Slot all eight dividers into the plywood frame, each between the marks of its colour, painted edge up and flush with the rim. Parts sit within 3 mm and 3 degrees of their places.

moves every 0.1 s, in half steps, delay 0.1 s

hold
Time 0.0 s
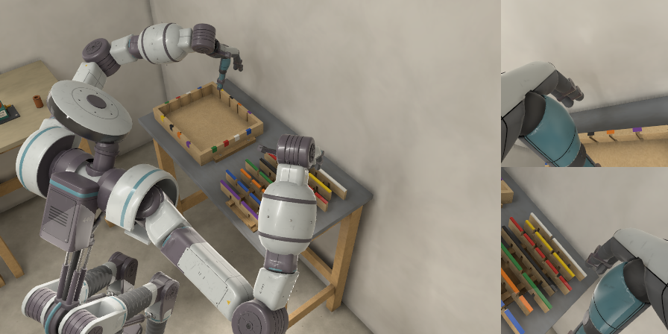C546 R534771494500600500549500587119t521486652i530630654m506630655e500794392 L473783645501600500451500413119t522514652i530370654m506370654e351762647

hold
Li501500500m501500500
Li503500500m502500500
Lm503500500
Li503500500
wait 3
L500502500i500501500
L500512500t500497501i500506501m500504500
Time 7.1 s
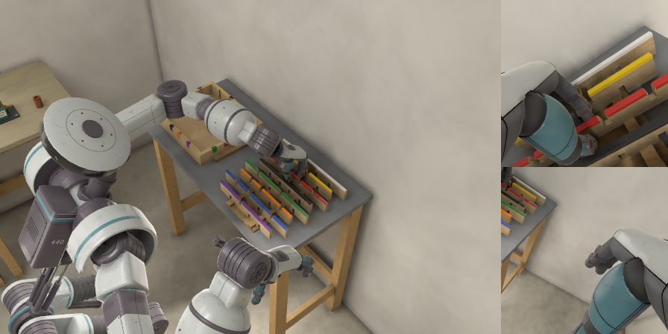C546 R513771406500600500581500559119t521486652i530630654m506630655e440794327 L533831556501600500420500440014t522459653i534425655m509424655e421786613

Lt500495500i499507500m500506500
Lt499500500i499502500m500506500
Lt500493498i499505498m500503498
Lt502481493i498510496m499507496
Lt503469487i497514494m499511493
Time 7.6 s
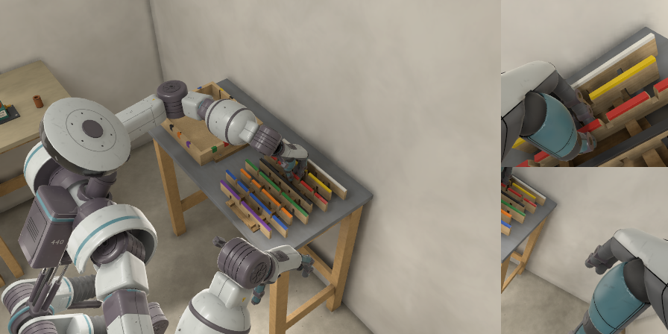C546 R513771406500600500581500559119t521486652i530630654m506630655e440794327 L533831556501600500420500440006t521457654i534431656m509431655e421786612

Lt504468486i497516493m499513493
L500498500i497517493m499514493
L500484500
L500464500
L500440500500502500500i495517493e500466500
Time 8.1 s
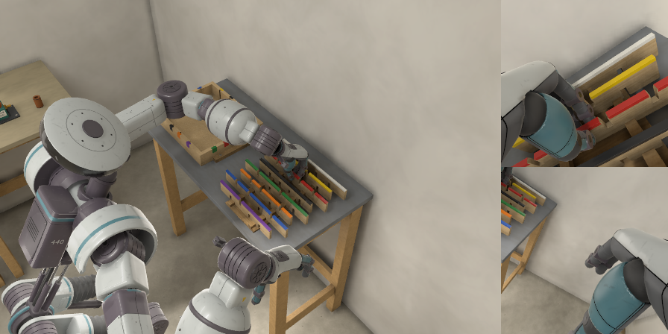C546 R513771406500600500581500559119t521486652i530630654m506630655e440794327 L533830556501600500420500439003t522454653i535431655m510431654e421786612

L495424505500506500500e496456503
L475420522500524502500e464462530
L454430541500546502500e430478557
L438456558498560500500e402502575
L432482563498564500500e394520574
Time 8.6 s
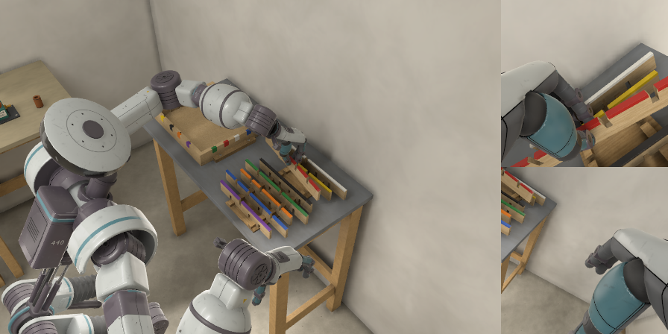C546 R513771405500600501581500559119t521486652i530630654m506630655e440794327 L529813560500600501411500454003t522454653i534431655m510430655e414777618

L431498565498566500500e395532566
L432500563498568500500e399532555
L430502561498568500500e406530546
L430500561498566500500
L430502563498566502500
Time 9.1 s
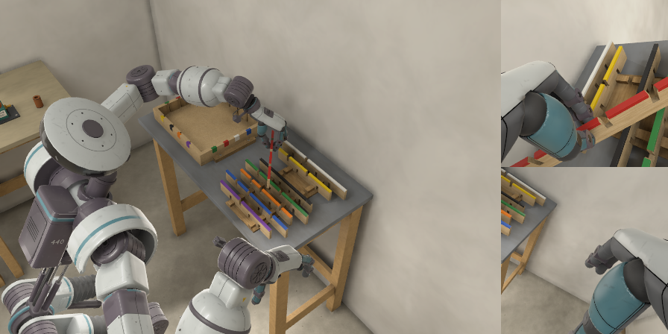C546 R513771406500600501581500559119t521486652i530630654m506630655e440794327 L511810577501600501401501513003t522454653i534431655m510430655e388783635

L432500563498568502500
L432502563498568502500
L432502563500568500500t504470487m498515492e463522510
L432502561500568500500e473516506
L432502561500566502500e482510505
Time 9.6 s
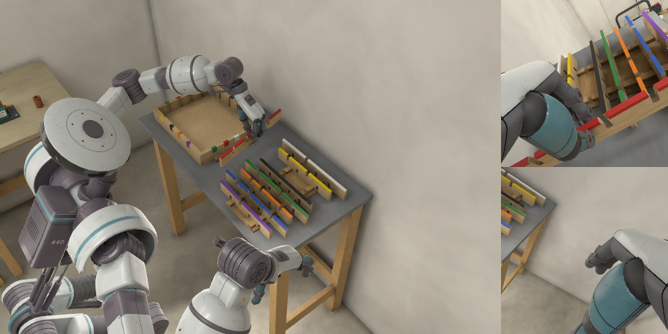C546 R513771406500600501581500559119t521486652i530630654m506630655e440794327 L493810593502600501427500568003t522454653i534431655m510430655e373791640

L432502563499566504500e490510501
L432500563501568504500e496506501
L432502563500568502500e500502500
L432502561500568502500e502500500
L430500561500568502500e502492500
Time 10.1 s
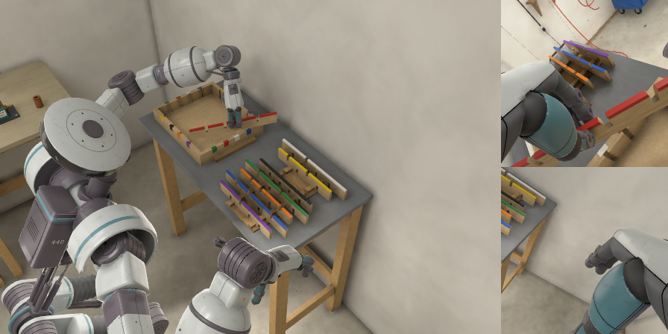C546 R513771406500600500581500559119t521486652i530630654m506630655e441794327 L475810609503600500480500598003t522454653i534431655m509430655e369794641

L432500561501566504500e494468503
L441500553501558504500e486450504
L448500546502550502500e484448504
L452500542502548502500e478430503
L454502541503546504500e478404501
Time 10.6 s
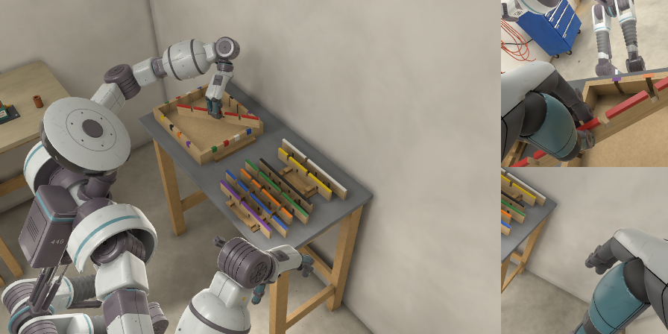C546 R513771406500600500581500559119t521486652i530630654m506630655e440794327 L459810624504600499534500594003t522454653i534431655m509430655e366786642

Re504502501 L454500541500544502500e475384496
L454502543500544502500e474384488
L454502541500544500500e482396485
L457512537502540502500e485420484
L468518529502530502500e488454490
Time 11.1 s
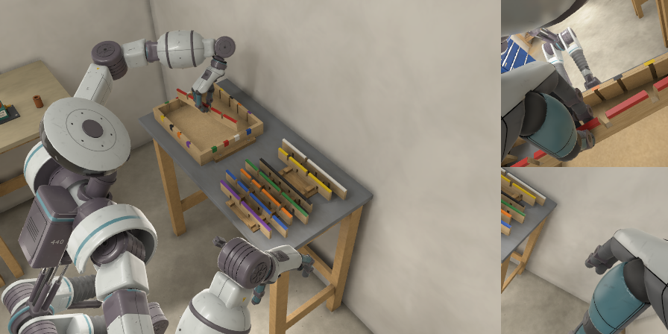C546 R513771406500600500581500559119t521486652i530630654m506630655e441794327 L447811635503600497570500572003t522454653i534431655m509430655e359759640

L481522519500520502500e495486497
hold
L498506502
L500500498502500500500
L500500498
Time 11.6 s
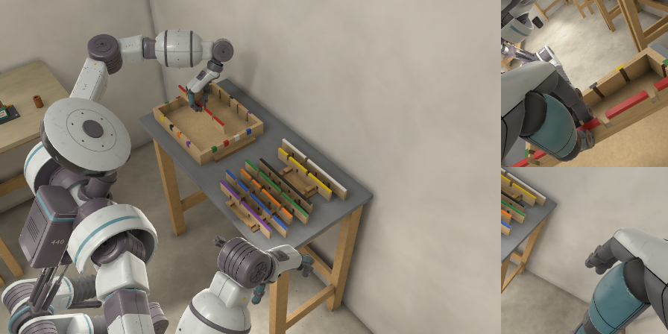C546 R513771406500600500581500559119t521486652i530630654m506630655e441794327 L442814639502600497580501560003t522454653i534431655m509430655e358753639

L500502498
L497510492499498506500
L496516486496496511500
L498512488
hold
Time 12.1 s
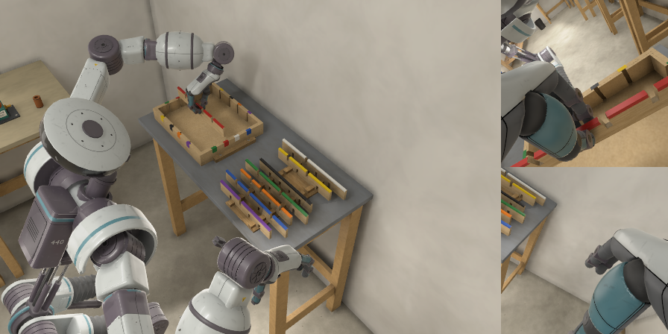C546 R512771406500600500581500559119t521486652i530630654m506630655e441794327 L441816637498600496579504561003t522454653i534431655m509430655e359754639

L498502498
L498508500
L500514502
L500514502
L498510502
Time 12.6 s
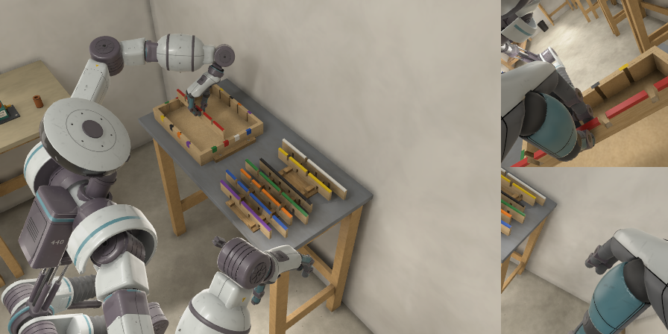C546 R512771406500600500581500559119t521486652i530630654m506630655e441794327 L441818637497600496579505561003t522454653i534431655m509430655e359756640

L498504502
L498506500502500502500
L500510500
L502516500502500502500
L502520500502500502500
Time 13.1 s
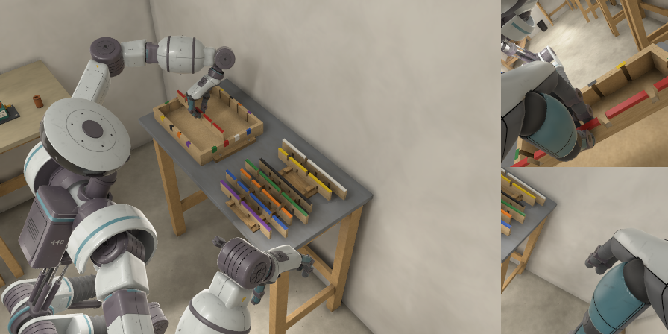C546 R512771406500600500581500559119t521486652i530630654m506630655e441794327 L440821637496600497579505561003t522454653i534431655m509430655e359757640

L500524500
L500526500
L498528500
L498528502
L500522502
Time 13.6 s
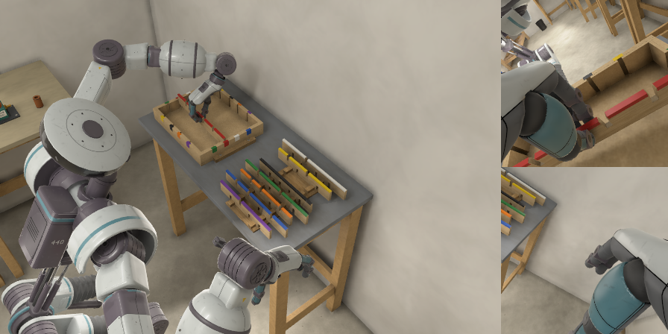C546 R513771406500600500581500559119t521486652i530630654m506630655e441794327 L441827637495600498579505561003t522454653i534431655m509430655e360760640

L500516500
L500512500
L500506500
L500502500
hold
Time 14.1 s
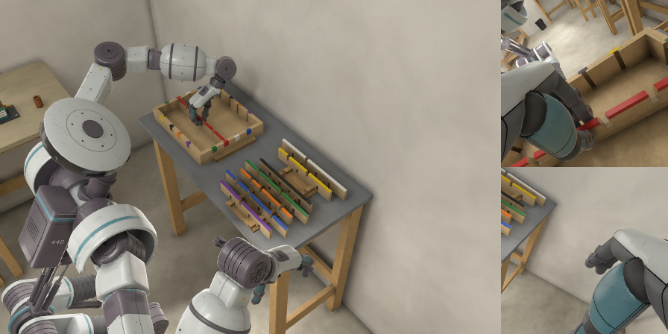C546 R513771406500600500581500559119t521486652i530630654m506630655e441794327 L441831637496600498579505561003t521454653i534431655m509430654e360762641

hold
Lt503471488i497516493m499514493
L500500500t501486495i498508497m499507497
Lt500501500i499500500m499500500
Li499499500m499499500
Li500499500
L500498500t500500499i500499500m500499500
L500494500t500501500i500499500m500499500
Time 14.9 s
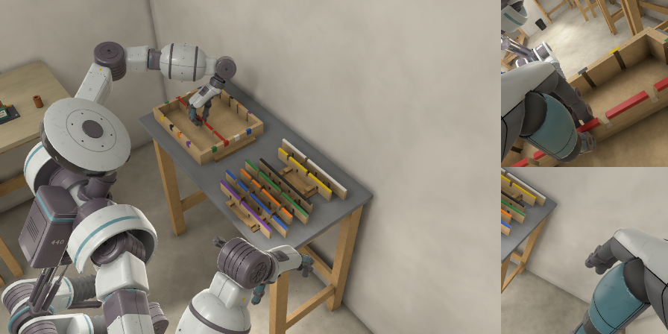C546 R513771406500600500581500559119t521486652i530630654m506630655e441794327 L441831637496600498579505561007t521456653i534429655m509429655e360762641

L500480500t500505500i500494500m500495500
L502464498500498500500t500505500i500495499m500495499
L507444491500490500500e499472494
L515434478500480500500t500501500i500499500m500499500e499466492
L530444455502460500500t500499500e501474494
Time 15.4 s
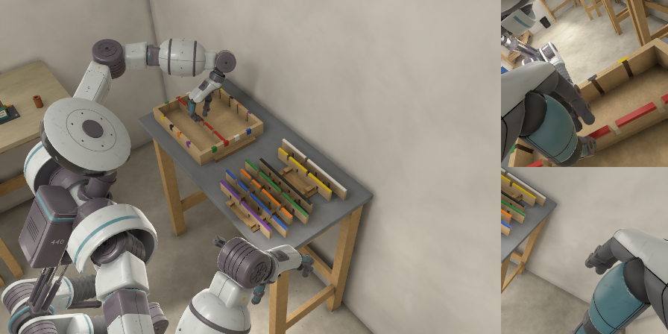C546 R513770406500600500581500559119t521486652i530630654m506630655e441794327 L442822636496600498576505565017t521461653i534424654m509423654e360759640

L543470433500442500500e497486496
L552486426500434498500e494492499
L551498424500432498500e488498502
L549500422500430498500e477508505
L549502422500430498500e473524510
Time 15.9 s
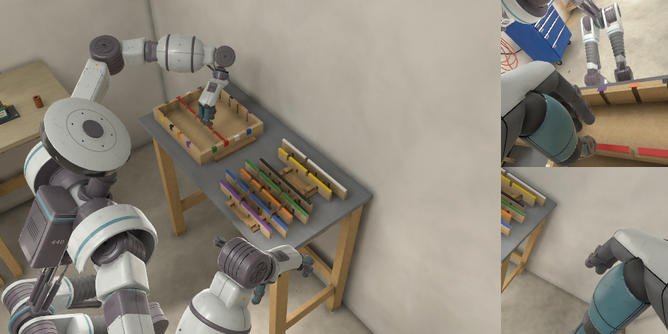C546 R513771406500600500581500559119t521486652i530630654m506630655e441794327 L453816618497600498531503595016t521460653i534424655m509424655e359754639

L549502422498430498500e470534513
L551502422497430496500e475524510
L551502424499430496500e476502504
L551502422499430496500e479478497
L549504420500430498500e484486498
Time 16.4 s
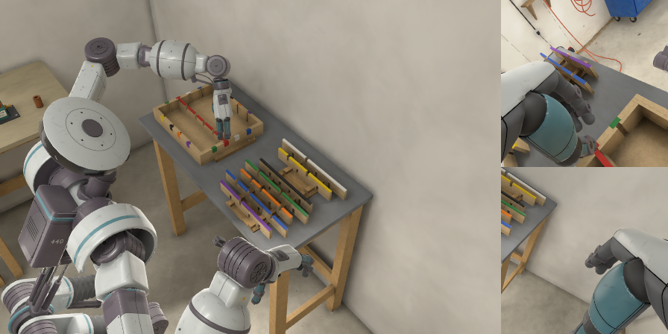C546 R512771406500600500581500559119t521486652i530630654m506630655e440794327 L467816597499600498468502595016t521460653i534424655m509424655e354758641

L551500422499432496500e495486497
L549502424499434496500e506464489
L546500428501436496500e517434477
L543500433502440498500e528416468
L539500438500446498500e536408458
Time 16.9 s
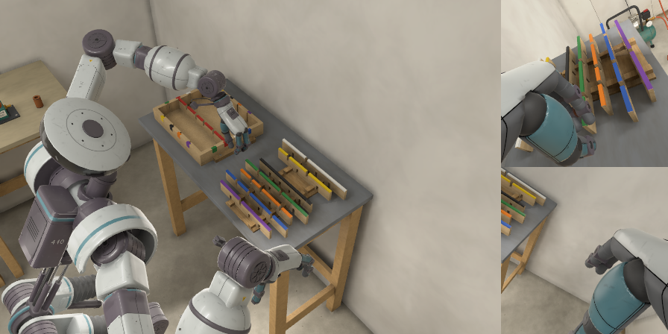C546 R513770406500600500581500559119t521486652i530630654m506630655e441794327 L479816578500600499420501559016t521460653i534424655m509424655e356747638

L536500442500450498500e544396445
L535502446502454498500e549400438
L533500449502456498500e553426446
L533502449502454498500e557462459
L536502444502450500500e569490472
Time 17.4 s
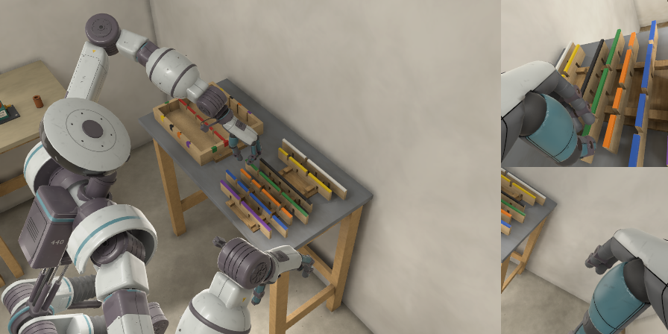C546 R513771406500600500581500559119t521486652i530630654m506630655e441794327 L489816563500600498402501519016t521460653i534424655m509424655e368724624

L542504439502446500500e585512475
L547502432502442500500e603528473
L550504426502436500500e620542466
L550502428502438498500e623550459
L543502437502446498500e611554459
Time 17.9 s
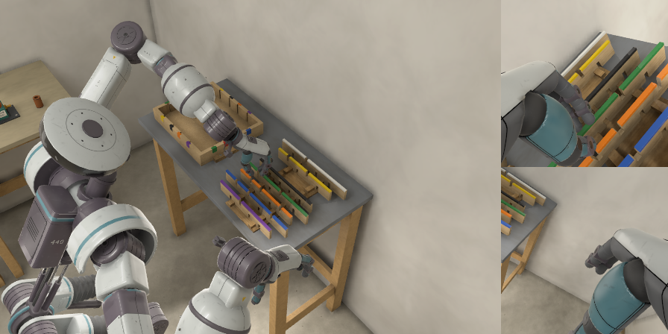C546 R513770406500600500581500559119t521486652i530630654m506630655e441794327 L500817546500600499406500467016t521460653i534424655m509424655e391727616

L531502451502458500500e589544460
L521500465502470500500
L513500478502482500500
L504500489502492500500
hold
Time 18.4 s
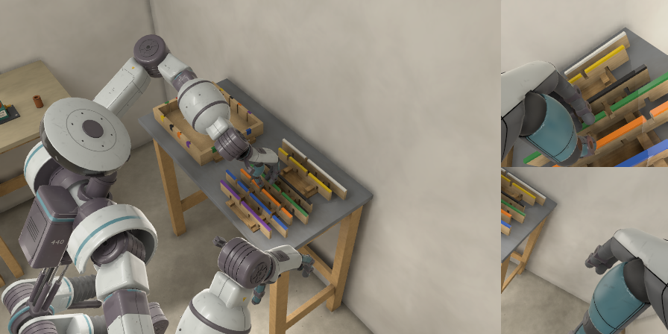C546 R513771406500600500581500559119t521486652i530630654m506630655e441794327 L506817536501600499420500440016t521460653i534424655m509424655e411735607

L500500502
hold
hold
L502512498
L501522496
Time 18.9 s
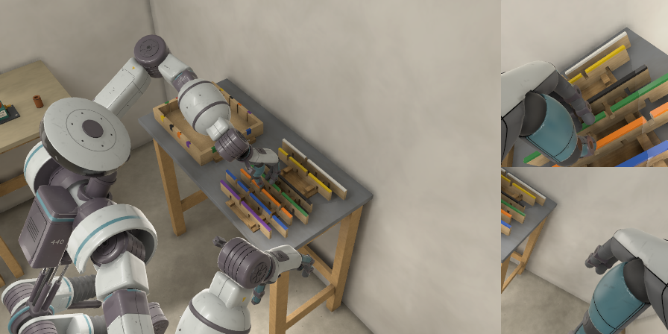C546 R513771406500600500581500559119t521486652i530630654m506630655e441794327 L507817536501600500420501440016t521460653i534424655m509424655e412735606

L501534494
L501536494e512514498
L499536496e510512499
L500530498
L498522498
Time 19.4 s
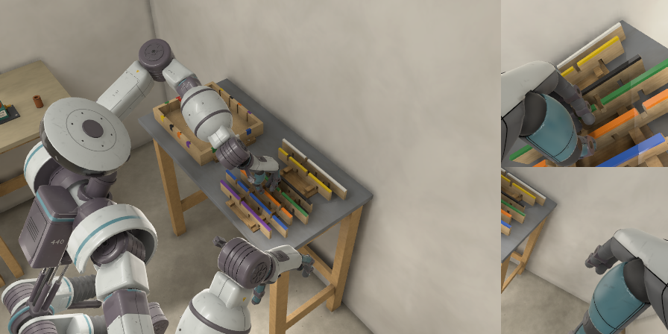C546 R513771406500600500581500559119t521486652i530630654m506630655e441794327 L507826535501600500420500440016t521460653i534424655m509424655e415739606

L495512497
L493506495
L491504493
L493508495
L498512498
